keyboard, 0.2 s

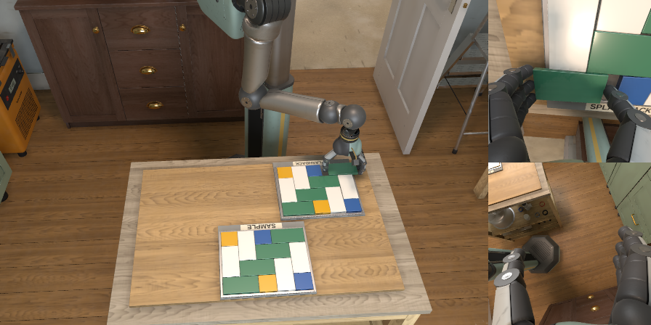R -469 731 1584, -9 80 -60, -99 1 17, 126, tips 0 -75 145, 23 74 147, 0 74 147, -23 74 147. L 337 1181 1028, 2 100 0, -100 2 -7, 98, tips 0 58 145, 23 -57 147, 0 -57 147, -23 -57 147. Base. Camera 2063, 0 75 66, 100 0 0

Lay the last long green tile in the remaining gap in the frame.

L> thumb 0 2 0 index 0 -2 0 middle 0 -1 0 ring 0 -1 0
